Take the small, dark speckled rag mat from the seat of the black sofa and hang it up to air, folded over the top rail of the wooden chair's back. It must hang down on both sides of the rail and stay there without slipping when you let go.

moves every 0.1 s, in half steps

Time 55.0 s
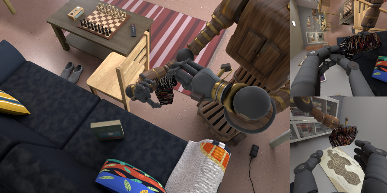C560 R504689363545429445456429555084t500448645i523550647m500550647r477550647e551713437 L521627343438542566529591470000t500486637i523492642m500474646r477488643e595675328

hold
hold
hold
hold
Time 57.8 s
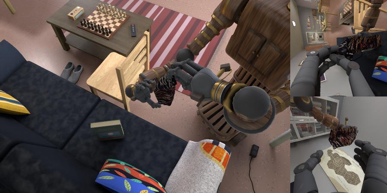C560 R504689363545429445456429555084t500448645i523550647m500550647r477550647e551713437 L521627343438542566530591470000t500486637i523492642m500474647r477488643e595675328

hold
R503498501 L503498503
R502498499500498500500 L503498501
R498500501 L498500501
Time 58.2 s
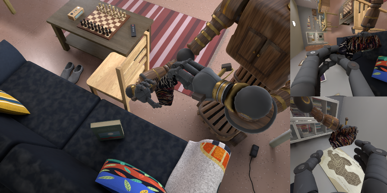C560 R505689363545429446455429555084t500448645i523550647m500550647r477550647e551713437 L521627343438542566529591470000t500487637i523492642m500475646r477488643e596675329

L496500500
hold
hold
R502498499t500503500i500499500m500499500r500499500
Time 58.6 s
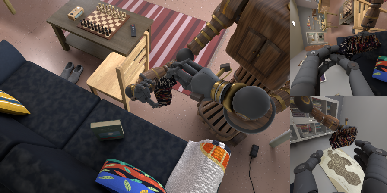C560 R504689363545429446455429555084t500448645i523550647m500550647r477550647e550712437 L521627343438542566529591469000t500486637i523492642m500474646r477488643e595675329

R511494494500502500500t500511500i500491500m500491500r500491500
R518490487t500513500i500488500m500488500r500488500
R533482479500502500500i500488500m500488500r500488500
R544472470500504500500i500488500m500488500r500488500
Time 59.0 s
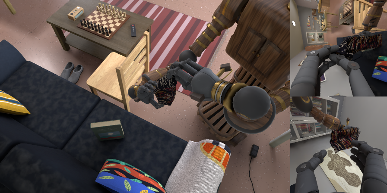C560 R509686359544429445456429555062t500459645i523539647m500539647r477539647e554716437 L521627343438542566529591470000t500486637i523492642m500474647r477488643e595675329

R550462464500504500500t500504500i500490500m500490500r500490500
R551454459500504500500t500505500i500495500m500495500r500495500
R543452460i500496500m500496500r500496500
R531454464t500505500
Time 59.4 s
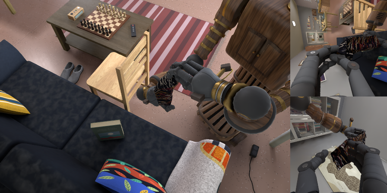C560 R519676350543429444457429556050t500463645i523532647m500532647r477532647e564720433 L521627343438542566529591470000t500487637i523492642m500475646r477488643e595675329

R520464473t500505500
R513478482t500504500i500498500m500498500r500498500
R506490493t500509498i500495499m500495499r500495499
Rt500502500i500499500m500499500r500499500
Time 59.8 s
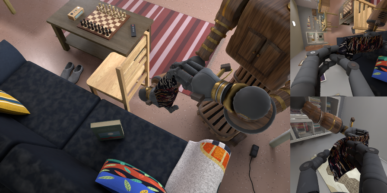C560 R522672347543429444457429556041t500469645i523528646m500528646r477528646e566720430 L521627343438542566529591470000t500486637i523492642m500474646r477488643e595675329

Ri500501500m500501500r500501500
hold
R502498499t500499500
Rt500511500i500490500m500490500r500490500
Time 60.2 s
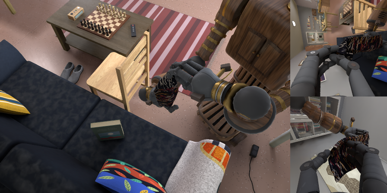C560 R522672347543429444457429556043t500469645i523530647m500530647r477530647e566720430 L521627343438542566529591470000t500486637i523492642m500474647r477488643e595675329

Rt500517499i500493502r500493502
Rt500517499i500493502m500489500r500493502
Rt500517498i500492501m500489499r500492501
Rt500515498i500490500m500489499r500490500 L503498501
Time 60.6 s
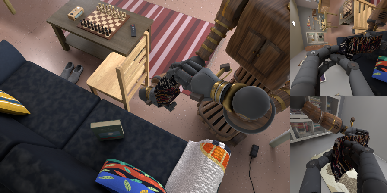C560 R522672347543429444457429556012t500487644i523520648m500517646r477520648e566720430 L521627344438542566529591469000t500487637i523492642m500475646r477488643e595675329

R501498502t500511498i500489499m500488498r500489499
R499500498i500489498m500488497r500489498
hold
R502500499m500491497
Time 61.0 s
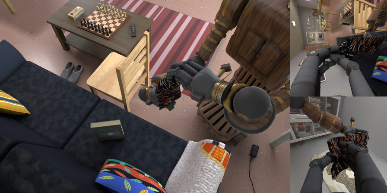C560 R522672347543429444457429556001t500492644i523509647m500511646r477509647e566720430 L521627343438542566530591470000t500486637i523492642m500474647r477488643e595675328

hold
hold
hold
hold
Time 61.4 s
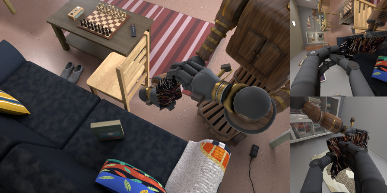C560 R522672347543429444457429556001t500492644i523508646m500511646r477508646e566720430 L521627343438542566530591470000t500486637i523492642m500474647r477488643e595675328

hold
hold
hold
hold
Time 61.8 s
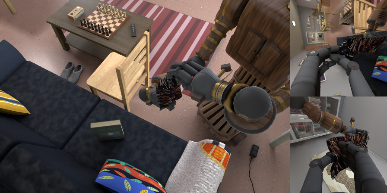C560 R522672347543429444457429556001t500492644i523508646m500511646r477508646e566720430 L521627343438542566530591470000t500487637i523492642m500475646r477488643e595675328

R499498503
R496498506503504501500 L503504501
R494496511508508503500 L505512496
R489494517514514508500 L507524491500498500500
